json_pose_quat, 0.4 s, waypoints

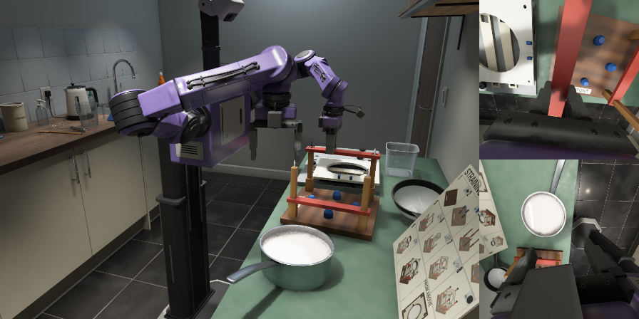R 410 -345 303, 0 0 -100, -96 -29 0, 94. L 463 99 195, 0 1 -100, 0 -100 -1, 31. Base. Camera 684 -1131 578, -40 86 -32, 91 42 -2
{"right": {"position": [0.410, -0.345, 0.303], "rotation": [0.001, 0.802, -0.597, 0.000], "gripper": 0.094}, "left": {"position": [0.463, 0.099, 0.195], "rotation": [0.003, -1.000, -0.001, -0.001], "gripper": 0.031}, "base": [0.000, 0.000, 0.000]}

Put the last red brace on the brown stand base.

{"left": {"position": [0.463, 0.099, 0.148], "gripper": 0.000}}
